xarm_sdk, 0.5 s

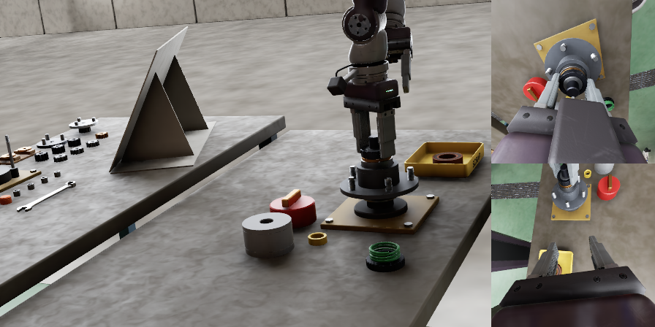R 387 -77 190, -4 64 -77, 100 5 0, 60. L 378 157 128, 0 0 -100, -78 62 0, 51. Base. Camera 115 1550 520, 33 -90 -27, -94 -31 -12
right.set_servo_cartesian([386.9, -77.4, 189.7, -179.7, -40.0, 92.7])
right.set_gripper_position(539)
left.set_servo_cartesian([377.9, 157.2, 128.0, 179.9, -0.3, -128.3])
left.set_gripper_position(457)
base.move(0.0, 0.0, 0.0)

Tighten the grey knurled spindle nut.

right.set_servo_cartesian([386.9, -77.2, 189.7, -179.7, -39.9, 92.7])
left.set_servo_cartesian([379.3, 157.8, 128.3, 180.3, 0.1, -172.4])
left.set_gripper_position(366)
base.move(0.0, 0.1, 0.0)
